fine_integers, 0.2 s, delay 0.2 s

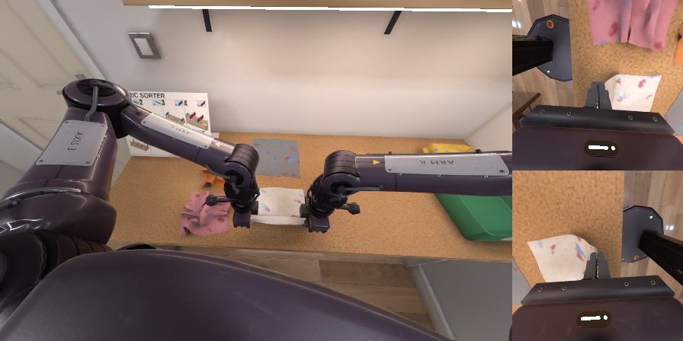R 360 -102 91, -2 0 -100, -98 -20 2, 2. L 318 110 91, -2 0 -100, 98 20 -2, 2. Base. Camera 126 18 665, 57 15 -81, 26 -97 0
35979,-10181,9054,24235,-19751,-254,194,31791,10987,9057,-19723,-24222,230,209,0,0,0

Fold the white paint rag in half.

40343,-9374,10270,24020,-19580,-580,414,35998,11787,10222,-19608,-24049,692,527,7,-23,-2
